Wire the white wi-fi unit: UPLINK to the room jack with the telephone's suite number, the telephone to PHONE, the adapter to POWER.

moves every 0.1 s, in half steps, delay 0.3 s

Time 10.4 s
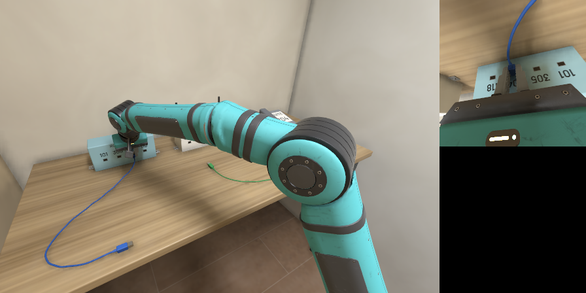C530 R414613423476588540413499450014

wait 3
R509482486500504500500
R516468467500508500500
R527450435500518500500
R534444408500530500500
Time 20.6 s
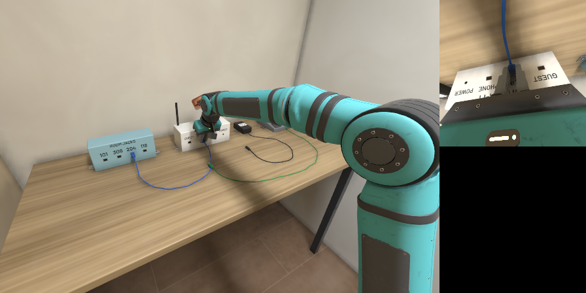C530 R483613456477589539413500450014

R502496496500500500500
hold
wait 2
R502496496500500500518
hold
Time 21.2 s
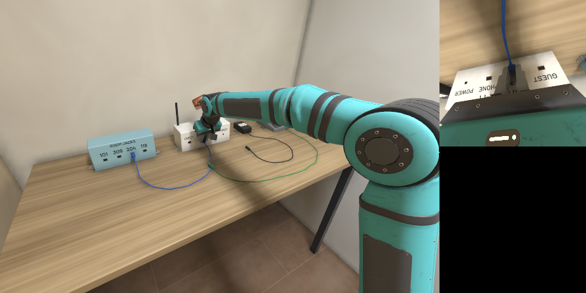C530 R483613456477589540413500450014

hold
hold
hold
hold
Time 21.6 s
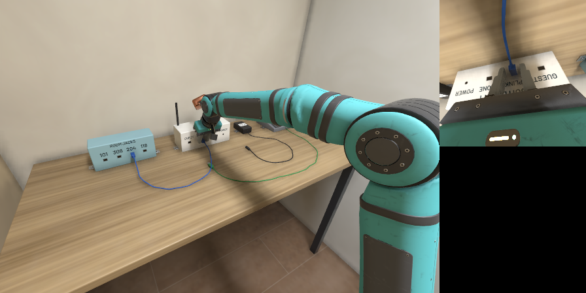C530 R483612456477589540413500450032

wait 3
R498496496500500498500
hold
hold
R500496498500500500500
hold
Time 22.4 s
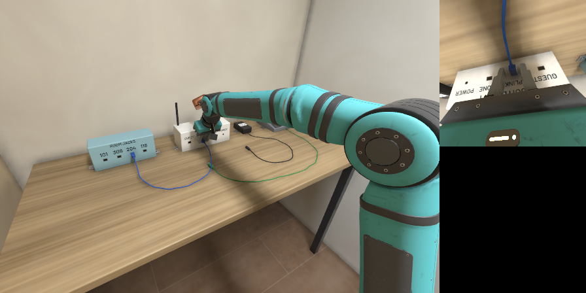C530 R483612456477589540413500450032

hold
R507486486
R515476469
R525462443500498500500
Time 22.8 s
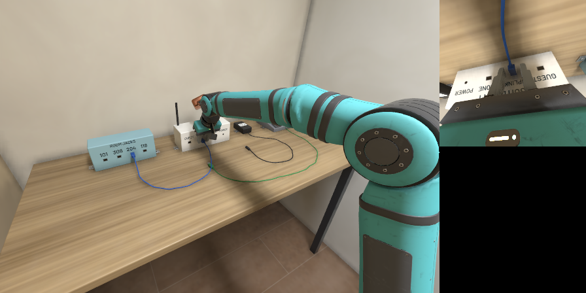C530 R483612456477589540413500450032

R532458418
R537468398500496500500
R536486386
R536508380500496500500
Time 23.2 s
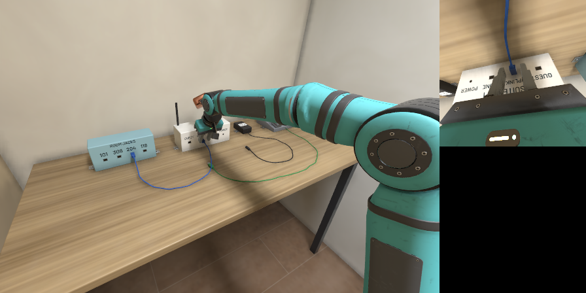C530 R485609451477589540414500450032

R532520380
R530526386
R527524397498498500500
R522520417
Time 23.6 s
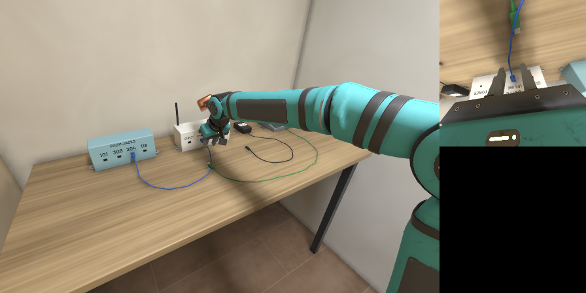C530 R491607434476589540415500448032

R515514437
R510508463500498500500
hold
hold
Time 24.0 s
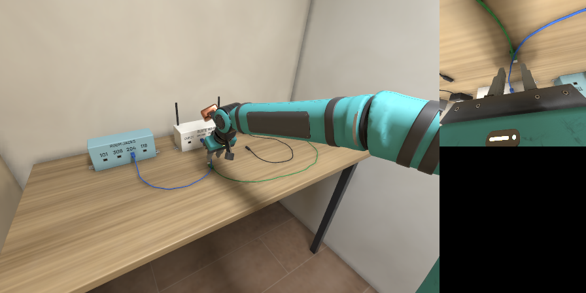C530 R496611418476589539415500447032

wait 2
R505508488500502500500
R509520478500506500491
R512536467500508500500
R512542467500508500492
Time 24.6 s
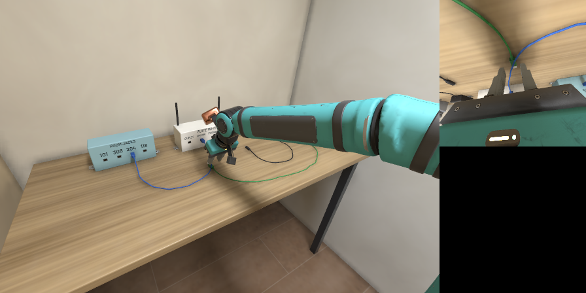C530 R497612415475589539416500446032

R507542482
R498536500
R491524516500502500500
R487514527500502500507
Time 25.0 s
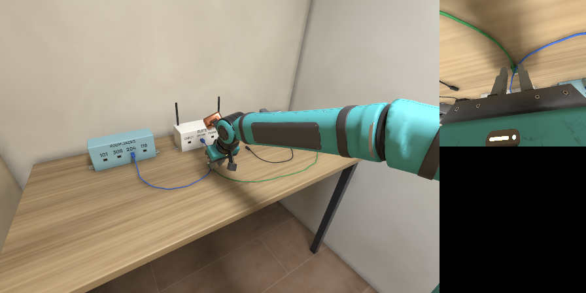C530 R498617411477589540414500449024

R485502529
R483498531500500500500
R483498529
R485498529
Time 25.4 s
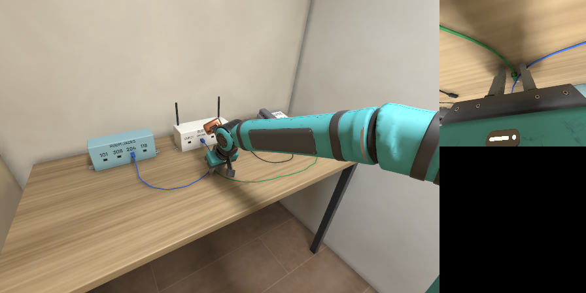C530 R498622413477589540413500451031

R491498518
hold
hold
hold
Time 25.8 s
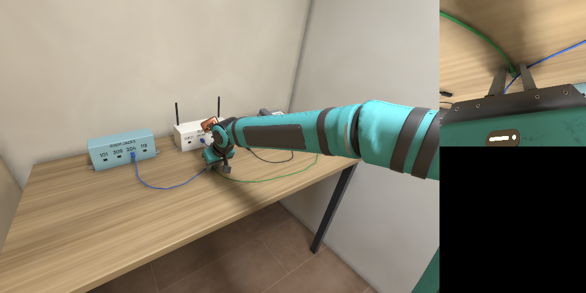C530 R495622418478589540413500451031

R500496500500500500469
hold
hold
hold
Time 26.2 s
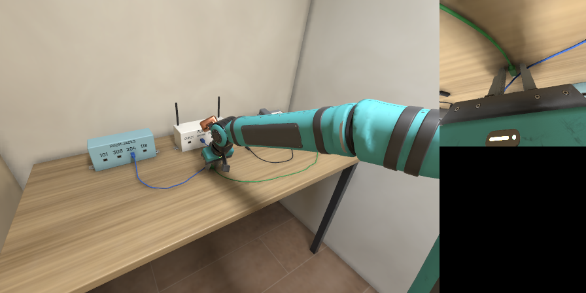C530 R494622419477589540413500451031

R504498496
R513496485
R529494477
R547488474
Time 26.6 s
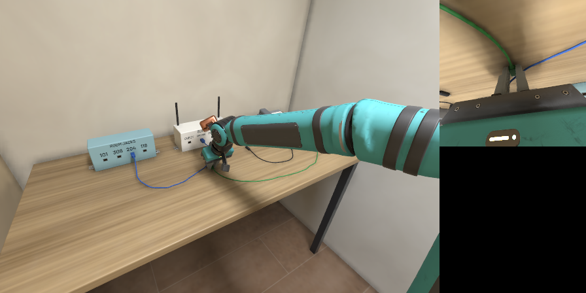C530 R494622419478589540413500451014

R557480485
R561468523
R553460565
R535460604
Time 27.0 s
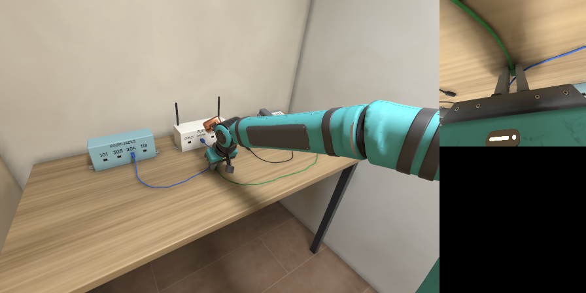C530 R499622416477589540413500451014

R514464623
R498472630
R488476627
R480484615
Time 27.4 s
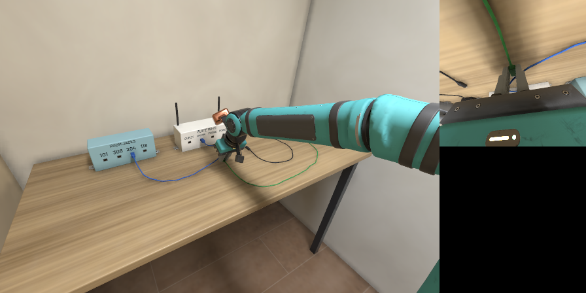C530 R506616427477589539413500451014

R475490601
R472496581
R475498559
R484498535
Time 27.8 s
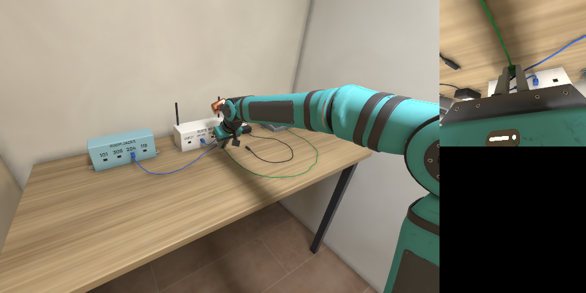C530 R504613447478589539413500451014

hold
hold
hold
hold
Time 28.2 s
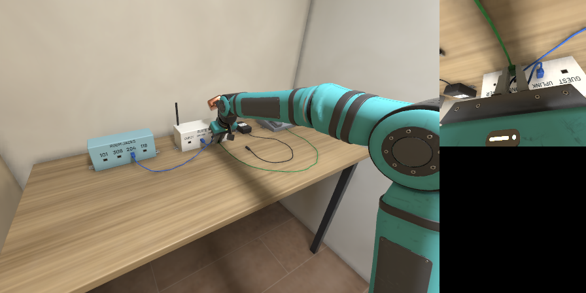C530 R500613456478589539413500451014

R513506483
R528514469
R554524451
R571528446
R586530458
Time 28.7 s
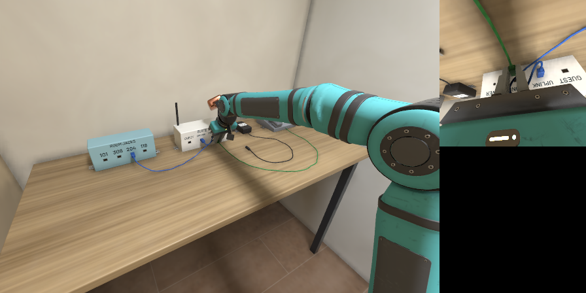C530 R500613456478589540413500451014

R589526474
R580520492
R564514501500498498500
R540506504
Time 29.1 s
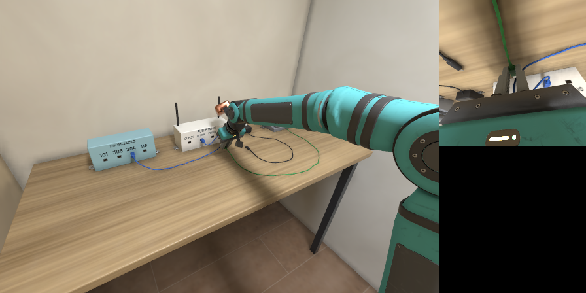C530 R510618449477589540413500451014

hold
hold
hold
hold
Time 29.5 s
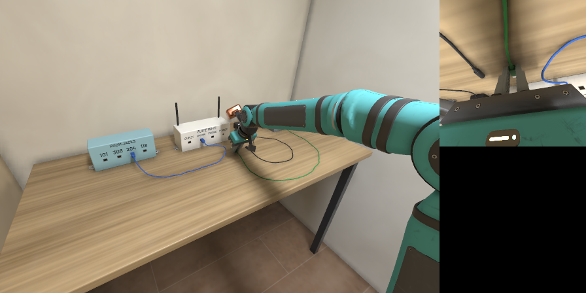C530 R521621449477589539413500450014

R490490508
R479480521
R464470538
R452464548
R440464545
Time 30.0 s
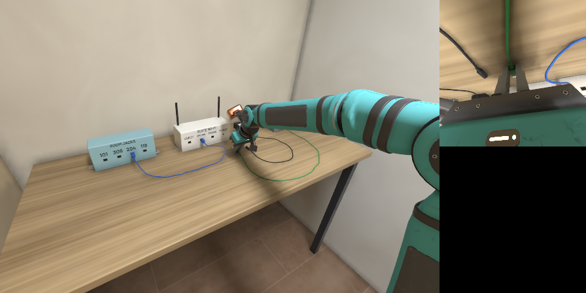C530 R522621450478589540413500450014

R432466533502500502500
R429474516
R430480501
R437488491
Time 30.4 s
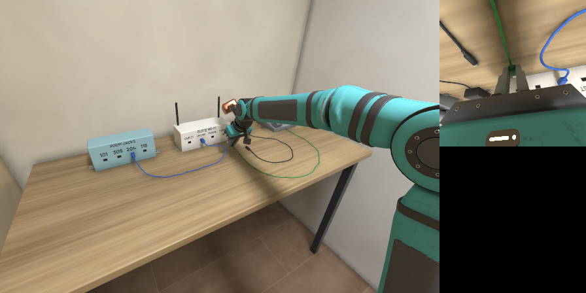C530 R515616457478589539413500450014

R449494488
R467496490
R484496493
hold
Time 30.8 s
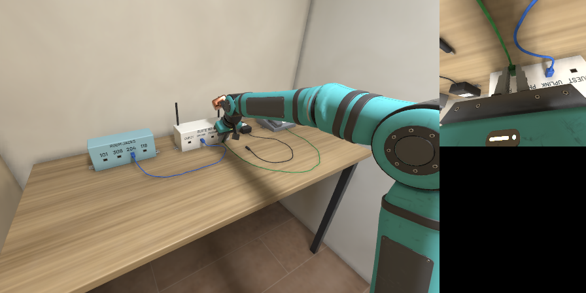C530 R504613458477589540413500450014

hold
hold
R500496498
R498496502
